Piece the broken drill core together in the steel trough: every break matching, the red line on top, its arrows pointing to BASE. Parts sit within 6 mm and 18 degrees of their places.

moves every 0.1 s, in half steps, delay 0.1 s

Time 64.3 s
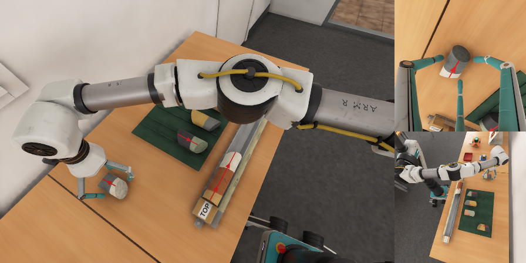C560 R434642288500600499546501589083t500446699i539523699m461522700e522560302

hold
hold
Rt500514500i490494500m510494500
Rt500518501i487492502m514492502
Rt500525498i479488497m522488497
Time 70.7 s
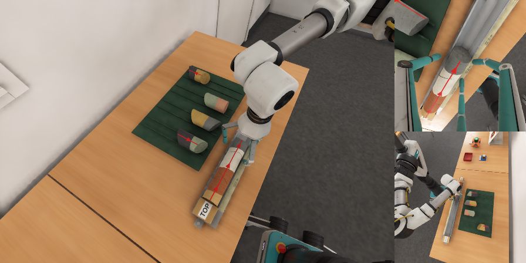C560 R538641311501600500585500448086t500435699i534525699m466525699e607549362

Rt500512500i505499500m495499500
Rt500512500i500496500m501496500
R502498498i498497500
Rm501498500
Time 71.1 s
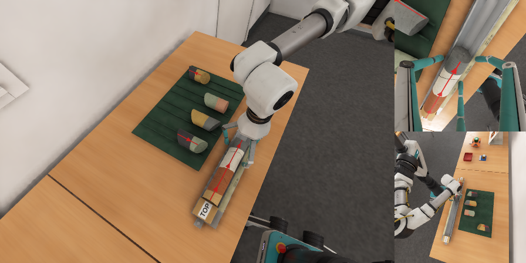C560 R538641311501600500585499448087t500447699i542525699m459525699e606549362

hold
hold
R500474498
R498452500500498500500
R490432514503482504500
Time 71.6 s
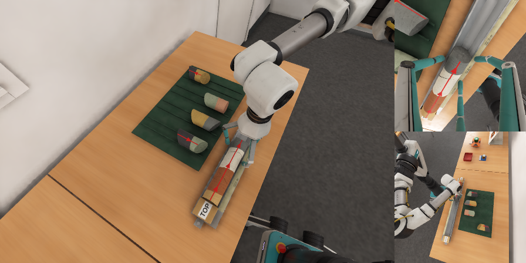C560 R538640311501600500585499448085t500448699i541524699m459524699e607549362

R485428527503466508500
R474442545506446513500
R467460557505432517500
R463476566506422521500e559514500
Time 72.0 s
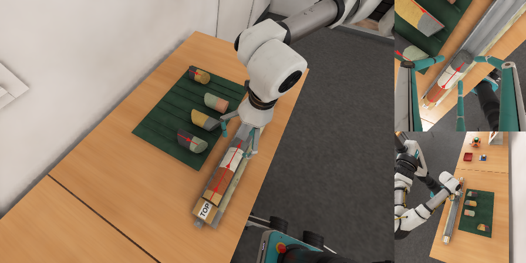C560 R535630316496600502593504464085t500448699i541524699m459524699e610547362

R462486570504420522500
R460492572502418524500
R460494572500418522500
R460496574498418523500
